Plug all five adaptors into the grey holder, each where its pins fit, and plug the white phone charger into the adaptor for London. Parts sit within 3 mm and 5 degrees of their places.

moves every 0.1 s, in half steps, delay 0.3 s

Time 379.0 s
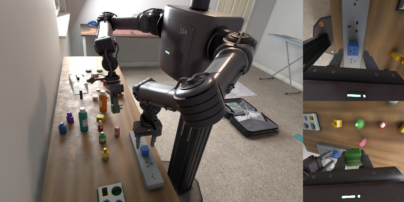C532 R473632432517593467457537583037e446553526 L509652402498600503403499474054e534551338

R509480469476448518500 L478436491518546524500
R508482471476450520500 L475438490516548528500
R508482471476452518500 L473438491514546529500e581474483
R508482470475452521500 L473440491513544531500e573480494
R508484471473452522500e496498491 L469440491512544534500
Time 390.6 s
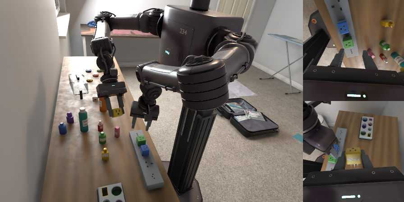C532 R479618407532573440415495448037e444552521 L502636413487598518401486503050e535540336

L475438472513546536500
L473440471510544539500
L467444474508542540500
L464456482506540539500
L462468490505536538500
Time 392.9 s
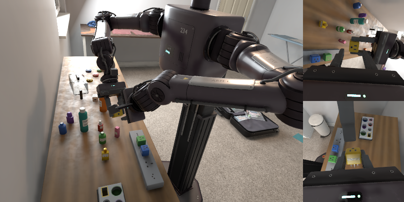C532 R479618406532574440415494448037e444551521 L482609402459568560467427560050e575538326

L480528527
L485524525
L491516518500500500460
L498508510500500500460
L500502504500500500460
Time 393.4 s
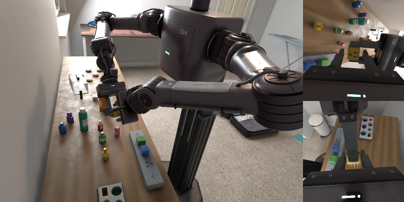C532 R478618407532574440415495448037e444552521 L477616408459568561469427561050e565540326

hold
L503500501
L503500501500500500460
L501498502500500500468
hold
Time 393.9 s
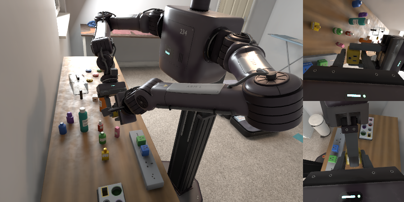C532 R479618407532573440415494448037e444552521 L476618410459568561469427561035e562541326

R501500502500500500521
hold
hold
hold
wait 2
R503496501 L504498500
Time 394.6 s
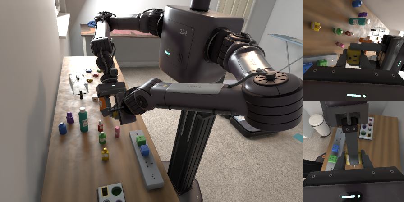C532 R478618407532573440415495448043e444552521 L476618410459568561468427561031e561541326

R499490507 L508492494
R494482516 L512486488
R490474529503506496500 L521480479500496496500
R486472545507512492500 L530478470499490489500
R487476560514520487500 L537484462498484481500
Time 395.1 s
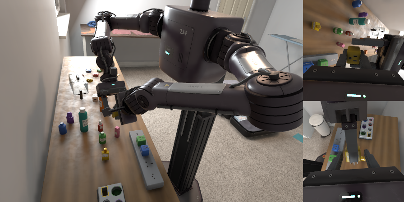C532 R478617408532574440415495448058e445552522 L477617409459568561468427560031e563541326

R487482569520528481500 L543494459496480473500
R488496577525538479500 L545508460494474470500
R490510580527544478500 L546522462493470468500e514488502
R492516579528546475500 L547528464492468466500
R493520581528546475500 L547530464492466466500
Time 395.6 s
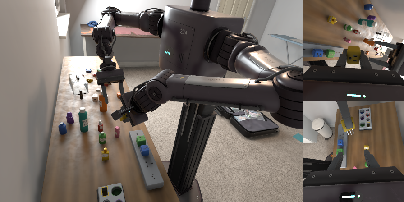C532 R474611423530577444407511466058e450547534 L486613399463576554448435556031e574538326

R494522580527546478500 L548532466491464469500
R496522580525548479500 L546534467491464471500
R496524580526548481500 L547536468490464474500
R494524580526550481500 L545536469488464475500
R496526580525550483500 L542538468488462475500
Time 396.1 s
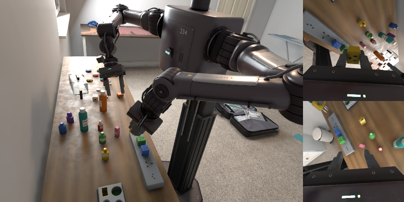C532 R471616445524585453408535515058e462544550 L499622389474589537416460536031e578536326

R496528580523550484500 L542540468486462476500e479498499
R495526578523552484500 L542542471485462478500
R495528578523552487500 L538542473486462480500
R496530580523552489500 L534544475484462481500
R497528577522554490500e545494520 L530544479483462484500
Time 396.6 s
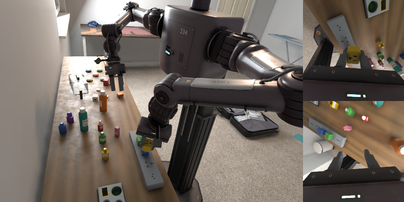C532 R470624467519591463435540565058e476541561 L511633380486597519401485506031e576537326

R495530578520554490500 L523538484485470487500
R495530578520554490500 L517528489489478492500
R497532577521554492500 L509516496494486496500
R498532574520554495500 L505508497496494497500
R498534574518556496500 L504502498499498498500
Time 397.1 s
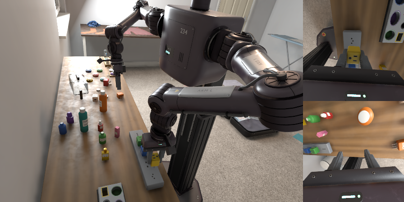C532 R468632489513596474482528594058e490538567 L518645374498600502403499474031e567540326

R497536572516556497500e527496505
R497538572517556498500
R496540571516556501500
R497546568516556501500
R497548563514556502500
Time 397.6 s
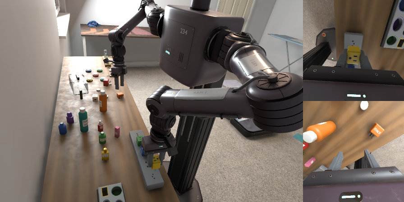C532 R467642510507599486536511593058e499534570 L519646373500600500405500469031e564542326

R498546552512550503500e493512499
R501540539510542502500
R501530524506530504500
R502520514505518502500
R501510506503508501500
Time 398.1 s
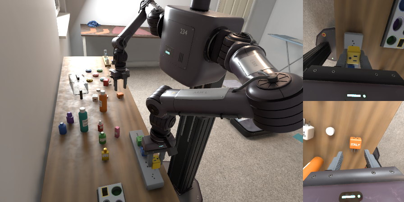C532 R466655527502600497577500563058e501534570 L519646373500600500405500469031e564542326

hold
hold
hold
hold
hold
R503498496 L504500498
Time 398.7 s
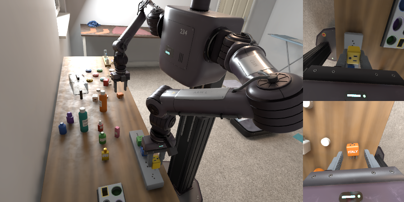C532 R465659530500600500584500554058e499535570 L519646373500600500405500469031e564542326

hold
hold
hold
R502502499 L503506501
R502508499 L504516498
R502516499 L504526498e491506500
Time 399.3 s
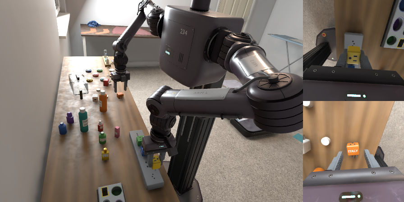C532 R465659530500600500584500554058e498535570 L519646373500600500405500469031e565542326

R502522499501500502500 L502532499
R500528500 L502534499500498500500
R500530500 L504534498
R502526499 L504526498
R504520500500500500460 L502518499
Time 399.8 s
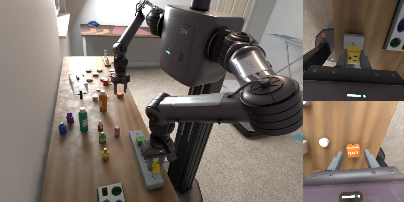C532 R465664529500600500584500554058e495536569 L519653373500600500405500469031e563544326

R503514501500500500460 L503510501
R502508499500500500460 L503506501
Le508510498
R503498501500500500460
R503498501500500500463
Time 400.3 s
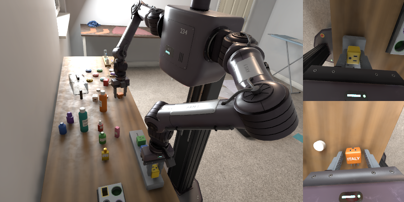C532 R465670529500600500584500554049e488539567 L519659373500600500405500468031e561548327

hold
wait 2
R502488499 L503508501
R502474499 L503516501
R502456499 L503522501
R504440498 L503526501
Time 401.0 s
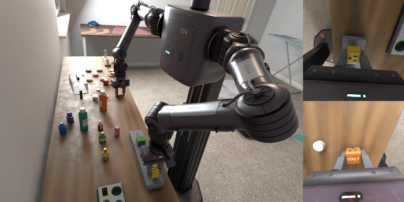C532 R465670529500600500584500554037e488539566 L519659373500600500405500469031e562549327

R504432494497492499500 L503530501
R502430486497482499500 L503532501
R500438473495472498500 L503534501
R500450462492460497500 L503532501
R499462452489452496500 L504522500
